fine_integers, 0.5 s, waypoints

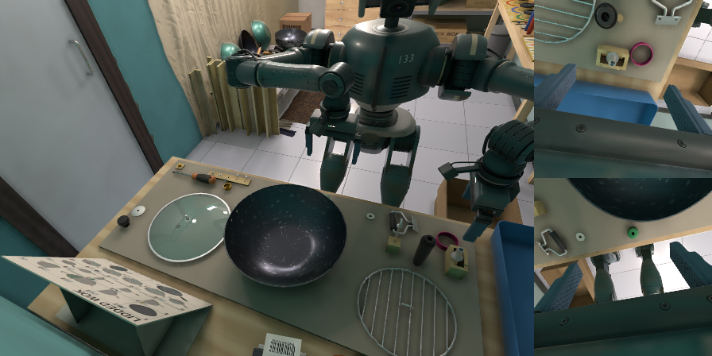R 412 -67 245, 0 0 -100, 0 -100 0, 110. L 477 263 201, -4 1 -100, -100 1 4, 110. Base. Camera 1004 55 748, -63 -35 -69, -40 91 -10
41159,-6674,24526,31414,-22,9,11000,47671,26287,20132,21956,-22134,-509,11000,0,0,0

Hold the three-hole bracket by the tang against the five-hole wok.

41153,-6665,24534,31418,-24,10,11000,48607,28146,21010,23121,-22937,-2260,11000,-3,-13,0
